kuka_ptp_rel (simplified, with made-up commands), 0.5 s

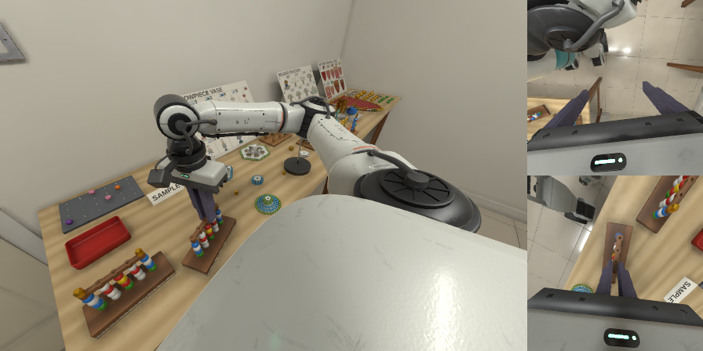R joints 82 60 -72 120 -88 101 -41, 385 -255 112, 0 0 -100, 98 20 0, 13. L joints 20 117 29 136 -35 101 -126, 195 285 290, 0 0 -100, 0 100 0, 128. Torso joints 286. Base. Head -60 39. Camera 113 -74 486, 39 -67 -63, -87 -50 0

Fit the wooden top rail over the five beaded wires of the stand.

R: PTP_REL {A1 -1.15, A2 0.13, A3 -0.62, A4 0.13, A5 -1.28, A6 -1.12, A7 -0.19}
R: GRIP(8.5)
L: PTP_REL {A1 -0.07, A2 0.06, A3 0.02, A4 -0.03, A5 -0.01, A6 -0.05, A7 -0.03}
